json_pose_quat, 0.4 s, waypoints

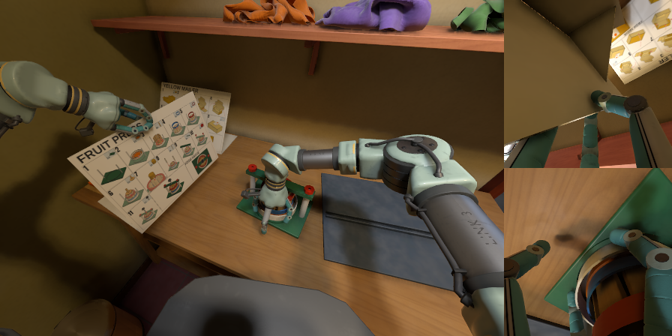R 480 4 31, -6 2 -100, 97 -24 -7, 101, tips 0 -63 147, 56 5 145, -56 4 146. L 552 392 322, 65 -41 -64, 54 84 1, 0, tips 0 13 145, 3 -3 146, -7 1 145. Base. Head 8 42. Camera 95 17 592, 74 10 -66, 14 -99 0
{"right": {"position": [0.480, 0.004, 0.031], "rotation": [0.029, -0.789, -0.614, 0.018], "gripper": 0.101, "thumb": [0.000, -0.063, 0.147], "index": [0.056, 0.005, 0.145], "middle": [-0.056, 0.004, 0.146]}, "left": {"position": [0.552, 0.392, 0.322], "rotation": [0.410, 0.254, 0.868, -0.116], "gripper": 0.000, "thumb": [0.000, 0.013, 0.145], "index": [0.003, -0.003, 0.146], "middle": [-0.007, 0.001, 0.145]}, "base": [0.000, 0.000, 0.000], "head": [0.139, 0.732]}

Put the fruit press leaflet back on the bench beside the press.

{"right": {"position": [0.487, 0.003, 0.027], "rotation": [0.030, -0.789, -0.614, 0.019], "gripper": 0.111, "thumb": [0.000, -0.057, 0.147], "index": [0.052, 0.043, 0.144], "middle": [-0.045, 0.048, 0.144]}, "left": {"position": [0.562, 0.391, 0.318], "rotation": [0.407, 0.254, 0.870, -0.116], "gripper": 0.012, "thumb": [0.000, -0.001, 0.137], "index": [-0.020, 0.011, 0.127], "middle": [0.015, 0.009, 0.129]}, "base": [0.002, 0.000, -0.001], "head": [0.121, 0.735]}
